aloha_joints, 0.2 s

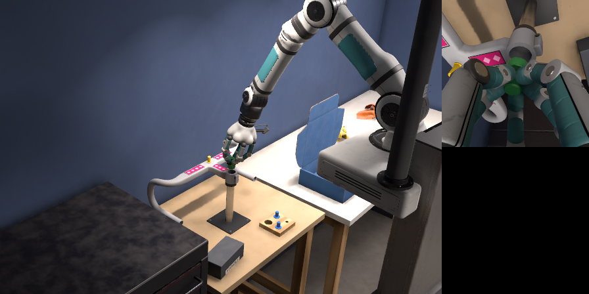R joints -8 45 108 28 16 -132, 600 112 274, 19 16 -97, -42 91 7, 15, tips 0 -13 146, 12 -3 144, 8 12 146, -10 15 146, -18 -5 145. Torso joints 970. Base. Camera -636 1321 1251, 65 -60 -47, -66 -75 4
[-0.142, 0.781, 1.887, 0.493, 0.287, -2.312, 0.09, 0.000, -0.013, 0.146, 0.012, -0.003, 0.144, 0.008, 0.012, 0.146, -0.010, 0.015, 0.146, -0.018, -0.005, 0.145, 0.970, 0.000, 0.000, 0.000]

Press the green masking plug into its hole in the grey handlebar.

[-0.147, 0.808, 1.893, 0.533, 0.240, -2.355, 0.00, 0.000, -0.004, 0.141, 0.006, 0.000, 0.141, 0.000, 0.004, 0.140, -0.004, 0.003, 0.139, -0.009, 0.001, 0.140, 0.970, 0.000, 0.000, 0.000]
